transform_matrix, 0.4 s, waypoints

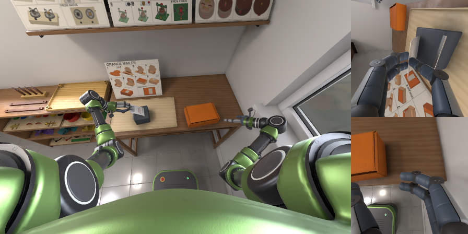R 487 -455 951, 65 4 -76, 8 -100 1, 76, tips 0 -104 126, 12 -8 133, -12 -14 134. L 579 306 975, 18 -88 -44, -8 43 -90, 0, tips 0 6 142, 12 -8 145, -12 -7 145. Base. Head -2 60. Camera 100 -2 1665, 50 -2 -87, -3 -100 0
right matrix: 0.758 0.082 0.648 0.487 0.072 -0.997 0.042 -0.455 0.649 0.015 -0.761 0.951; gripper: 0.076; thumb: 0.000 -0.104 0.126; index: 0.012 -0.008 0.133; middle: -0.012 -0.014 0.134
left matrix: -0.981 -0.081 0.176 0.579 -0.193 0.428 -0.883 0.306 -0.004 -0.900 -0.436 0.975; gripper: 0.000; thumb: 0.000 0.006 0.142; index: 0.012 -0.008 0.145; middle: -0.012 -0.007 0.145
base: 0.000 0.000 0.000
head: -0.034 1.046

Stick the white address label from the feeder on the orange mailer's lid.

right matrix: 0.758 0.082 0.647 0.487 0.071 -0.997 0.043 -0.455 0.649 0.014 -0.761 0.951; gripper: 0.075; index: 0.012 -0.008 0.132
left matrix: -0.956 -0.171 0.239 0.609 -0.293 0.508 -0.810 0.252 0.017 -0.845 -0.535 1.011; thumb: 0.000 0.006 0.143; middle: -0.012 -0.006 0.145
head: -0.037 1.044
